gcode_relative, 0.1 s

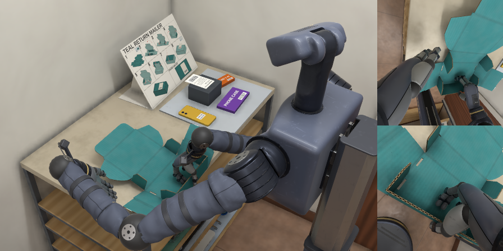R 407 37 841, -29 -3 -96, 95 12 -29, 34, tips 15 19 125, 23 68 123, 6 68 124, -10 41 65, -21 39 58. L 525 239 975, -45 -88 -14, -24 -4 97, 30, tips 55 -104 75, 27 -143 97, 4 -154 102, -17 -145 98, -40 -123 85. Base. Camera -254 873 1980, 48 -61 -64, -78 -62 0

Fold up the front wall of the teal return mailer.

T1 G91 G1 X0.0 Y0.0 Z0.0 A0.0 B0.0 C0.0 S37.1
T2 G91 G1 X0.0 Y0.0 Z0.0 A0.0 B0.0 C0.0 S30.6
T2 M100 (thumb) 3.0 1.0 0.0
